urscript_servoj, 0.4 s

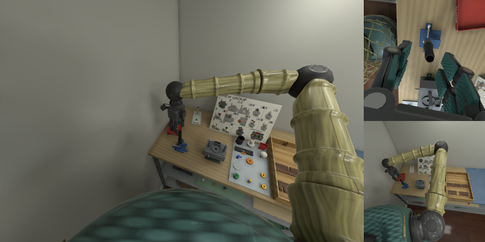R joints 101 26 79 116 -83 -80 29, 592 54 1133, 0 0 -100, 87 -50 0, 50. Torso joints 806. Base. Head 3 46. Camera 131 4 1656, 69 3 -72, 5 -100 0
servoj([1.7715, 0.4551, 1.3751, 2.0302, -1.4532, -1.3993, 0.5017])
rq_move(140)
set_torso([0.806])
set_base([0.000, 0.000, 0.0000])
set_head([0.0494, 0.8021])

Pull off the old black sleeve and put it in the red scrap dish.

servoj([1.7566, 0.4747, 1.3453, 2.0293, -1.4811, -1.3755, 0.5720])
rq_move(164)
set_torso([0.805])
set_base([0.000, 0.000, -0.0001])
